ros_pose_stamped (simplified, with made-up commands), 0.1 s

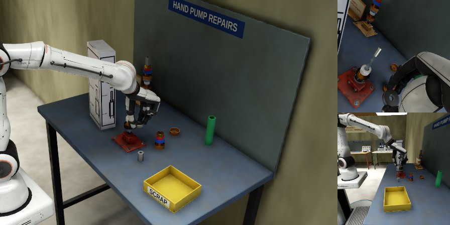R 589 -93 170, 0 1 -100, 98 19 0, 34, tips 21 37 177, 34 92 178, 9 94 177, -15 61 79, -31 60 72. Camera -286 -1073 981, 63 59 -50, 71 -70 7
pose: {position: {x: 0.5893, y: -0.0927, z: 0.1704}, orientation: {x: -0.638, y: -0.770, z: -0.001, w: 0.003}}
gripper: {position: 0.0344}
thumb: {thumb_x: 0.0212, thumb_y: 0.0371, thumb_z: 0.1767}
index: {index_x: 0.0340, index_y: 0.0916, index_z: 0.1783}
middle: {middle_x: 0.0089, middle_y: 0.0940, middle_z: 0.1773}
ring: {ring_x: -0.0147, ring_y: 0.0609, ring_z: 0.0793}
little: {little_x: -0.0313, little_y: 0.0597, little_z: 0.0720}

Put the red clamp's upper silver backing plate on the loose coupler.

pose: {position: {x: 0.5809, y: -0.1151, z: 0.1248}, orientation: {x: -0.651, y: -0.759, z: 0.003, w: 0.002}}
gripper: {position: 0.0196}
thumb: {thumb_x: 0.0221, thumb_y: 0.0481, thumb_z: 0.1749}
index: {index_x: 0.0328, index_y: 0.0844, index_z: 0.1772}
middle: {middle_x: 0.0087, middle_y: 0.0896, middle_z: 0.1765}
ring: {ring_x: -0.0151, ring_y: 0.0615, ring_z: 0.0789}
little: {little_x: -0.0306, little_y: 0.0596, little_z: 0.0720}
